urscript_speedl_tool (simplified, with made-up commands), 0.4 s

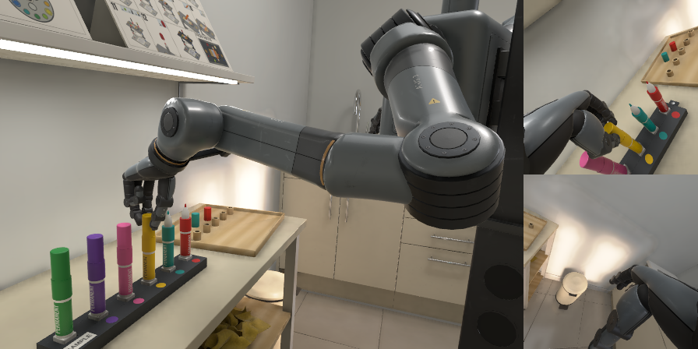R 446 76 1306, 0 100 0, -70 0 71, 96, tips 17 -13 122, 29 106 123, 6 107 125, -18 107 121. L -194 212 648, -11 99 5, 74 12 -66, 13, tips 17 -33 122, 25 -64 124, 6 -62 123, -14 -43 56. Base. Camera 358, 1 18 98, 100 -4 0

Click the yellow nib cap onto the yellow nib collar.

right: speedl(in_tool([0.000, 0.000, 0.000, 0.00, 0.00, 0.00]), a=5)
right: rq_move(0)
right: set_thumb([0.000, 0.000, 0.000])
right: set_index([0.000, 0.000, 0.000])
right: set_middle([0.000, 0.000, 0.000])
right: set_ring([0.000, 0.000, 0.000])
left: speedl(in_tool([0.000, -0.001, -0.003, 0.00, 0.00, 0.00]), a=5)
left: rq_move(203)
left: set_thumb([-0.009, 0.075, 0.029])
left: set_index([0.003, -0.045, 0.013])
left: set_middle([0.000, -0.040, 0.016])
left: set_ring([0.000, 0.000, 0.000])
set_base([0.000, 0.000, 0.000])
